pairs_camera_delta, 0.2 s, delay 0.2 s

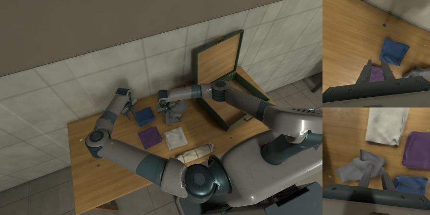R 47 60 1275, 14 50 86, -92 38 -7, 33. L -205 64 1193, 5 54 84, 62 -67 40, 34. Base. Camera 1168, -4 -54 -84

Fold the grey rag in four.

R: position x=+62 y=-13 z=-42 rotation rx=-1.8 ry=-3.6 rz=+2.3 | L: position x=+0 y=+0 z=+0 | base forward=+0 left=+0 turn_left=+0.0
